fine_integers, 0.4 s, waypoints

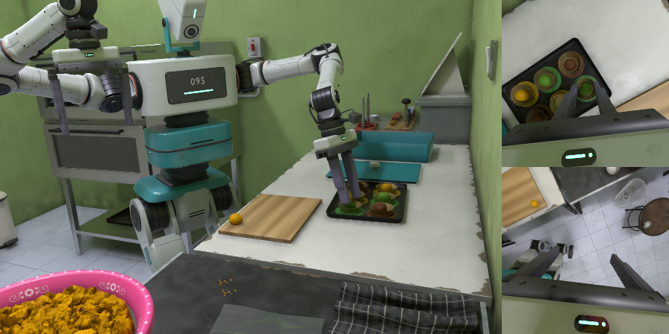R 358 -362 293, 0 0 -100, 0 -100 0, 128. L 603 180 47, 29 5 -96, 18 -98 0, 41. Base. Camera 1327 -592 438, -81 52 -28, 56 83 -7
35797,-36196,29253,-31416,17,36,12800,60290,17993,4655,-30674,-2718,-4590,4074,0,0,0

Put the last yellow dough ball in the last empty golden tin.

35779,-36211,29315,-31413,12,25,12800,58268,13401,10501,-30727,-2506,-4640,4074,-24,-2,1
